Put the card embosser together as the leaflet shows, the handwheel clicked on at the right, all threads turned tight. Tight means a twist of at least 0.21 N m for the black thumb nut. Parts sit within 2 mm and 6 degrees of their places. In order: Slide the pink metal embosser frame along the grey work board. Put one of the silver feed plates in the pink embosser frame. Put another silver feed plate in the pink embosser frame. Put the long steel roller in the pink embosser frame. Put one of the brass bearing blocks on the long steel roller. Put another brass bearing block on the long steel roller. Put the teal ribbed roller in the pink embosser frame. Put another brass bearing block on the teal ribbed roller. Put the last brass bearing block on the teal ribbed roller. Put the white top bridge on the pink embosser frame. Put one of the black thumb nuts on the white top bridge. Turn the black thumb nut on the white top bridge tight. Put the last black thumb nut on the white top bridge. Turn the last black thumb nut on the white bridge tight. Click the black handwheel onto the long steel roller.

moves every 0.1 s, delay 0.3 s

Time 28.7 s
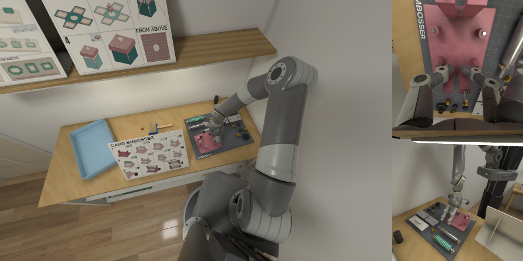C561 R530724366500600500465500594016t500479676i530624657m500519678r470624657e565569332 E520561

R506500502
R508500503
R510500503
R511500504
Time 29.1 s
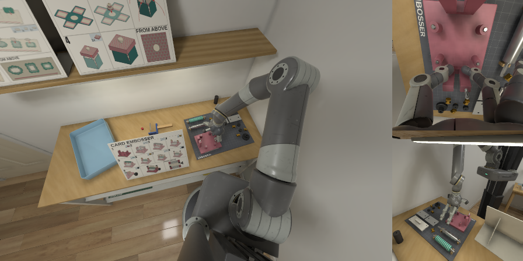C561 R532724366500600500465500594016t500479676i530624657m500519678r470625657e566569332 E520561

R514500504
R515500504
R515499505
R515500505t500499501e513502498
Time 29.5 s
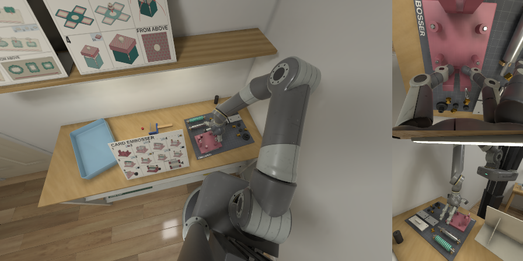C561 R534724367500600500466500594016t500479676i530624657m500519678r470625657e568569332 E520561

R515500504e513502498
R515500504
R515500504
R515500505m500499500
